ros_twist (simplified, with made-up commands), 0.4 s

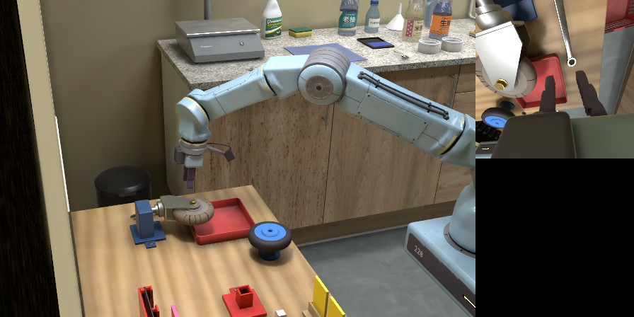R 619 -407 96, 11 -1 -99, -2 -100 1, 30. Base. Camera 904 829 795, -28 -85 -45, -95 31 2

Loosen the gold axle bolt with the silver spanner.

twist: {linear: {x: 0.061, y: -0.026, z: -0.080}, angular: {x: 0.01, y: 0.08, z: 0.20}}
gripper: {position: 0.042}
cmd_vel: {linear: {x: 0.000, y: 0.000}, angular: {z: 0.000}}
